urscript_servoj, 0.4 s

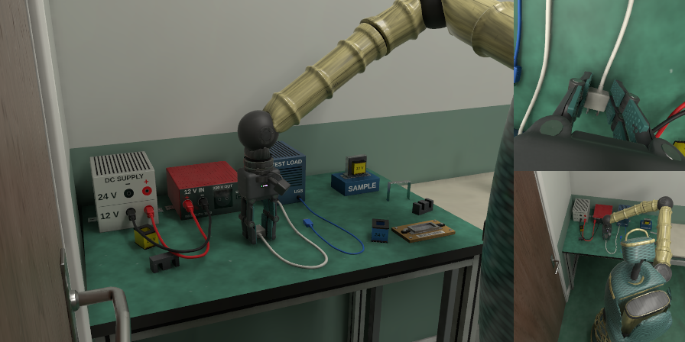R joints 113 31 48 107 102 57 -94, 714 -112 21, 2 -1 -100, 36 93 0, 35. Torso joints 637. Base. Camera 25 639 505, 64 -70 -32, -74 -67 -1
servoj([1.9793, 0.5345, 0.8398, 1.8640, 1.7780, 1.0007, -1.6325])
rq_move(176)
set_torso([0.637])
set_base([0.000, 0.000, 0.0000])

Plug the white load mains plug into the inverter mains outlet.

servoj([1.9823, 0.5355, 0.8439, 1.8577, 1.7862, 1.0072, -1.6419])
rq_move(255)
